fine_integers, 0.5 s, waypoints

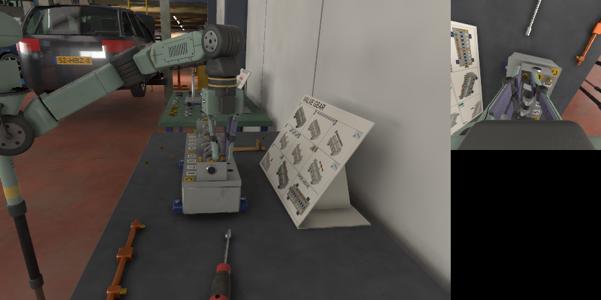R 776 -127 183, 0 0 -100, -98 -22 0, 16. Base. Camera 729 -797 418, 8 94 -33, 100 -8 2
77622,-12735,18273,-24507,19595,8,1632,0,0,0

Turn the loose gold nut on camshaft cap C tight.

77625,-12749,18233,-24460,19655,18,32,3,-8,0
